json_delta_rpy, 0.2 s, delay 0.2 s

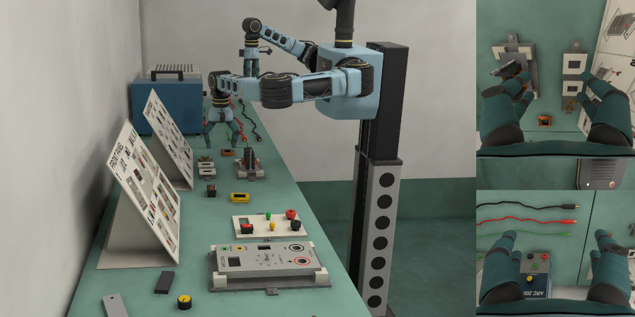R 313 -455 267, 0 0 -100, 0 100 0, 112, tips 19 -66 131, 19 66 131, -19 66 131, -19 -66 131. L 480 35 119, -1 -1 -100, 100 -1 -1, 71, tips 19 44 131, 19 -43 131, -19 -43 131, -19 44 131. Base. Camera 608 1778 635, -10 -94 -31, -99 11 1

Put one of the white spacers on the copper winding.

{"left": {"position": {"x": 10.3, "y": -0.3, "z": -27.4}}}
